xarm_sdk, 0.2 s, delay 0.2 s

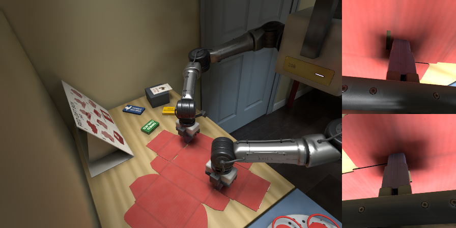R 620 -152 15, 1 0 -100, -29 96 -1, 0. L 658 105 15, 1 0 -100, -29 96 0, 0. Base. Camera 974 414 694, -35 -70 -62, -85 52 -10
right.set_servo_cartesian([620.4, -151.5, 15.1, -179.7, 0.4, -163.4])
right.set_gripper_position(0)
left.set_servo_cartesian([658.5, 104.7, 15.1, -179.9, 0.4, -163.4])
left.set_gripper_position(0)
base.move(0.0, 0.0, 0.0)

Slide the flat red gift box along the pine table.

right.set_servo_cartesian([546.1, -147.6, 10.2, -179.8, 0.0, -172.6])
right.set_gripper_position(4)
left.set_servo_cartesian([623.8, 99.7, 10.2, -179.9, 0.1, -172.6])
left.set_gripper_position(11)
base.move(0.0, 0.2, 0.0)
